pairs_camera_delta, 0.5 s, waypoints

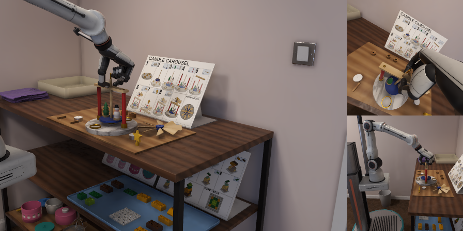R -245 -110 1428, -17 92 35, 68 -15 72, 9, tips 25 44 155, 26 85 157, 9 64 89, -14 61 80, -31 59 72. Base. Camera 456, 3 -96 -27

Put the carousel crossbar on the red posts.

position x=+1 y=+4 z=+2 grip=-9 thumb thumb_x=+1 thumb_y=+11 thumb_z=-4 index index_x=+1 index_y=-9 index_z=-4 middle middle_x=+0 middle_y=+0 middle_z=+0 ring ring_x=+0 ring_y=+0 ring_z=+0 little little_x=+1 little_y=+0 little_z=+1 | base forward=+0 left=+0 turn_left=+0.0
